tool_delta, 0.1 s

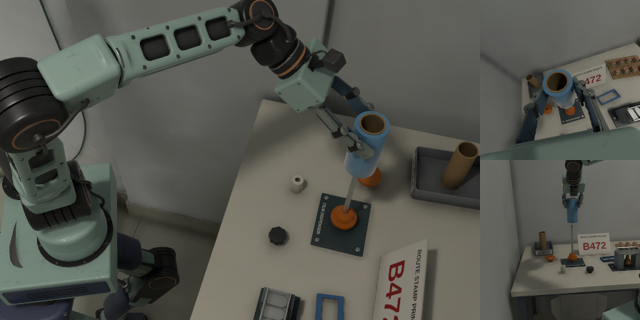R 209 786 593, 71 66 -25, -33 -1 -94, 57. Base. Camera 1116, 0 83 56, 100 1 0

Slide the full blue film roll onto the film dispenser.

R489499509500500500490 B500500500
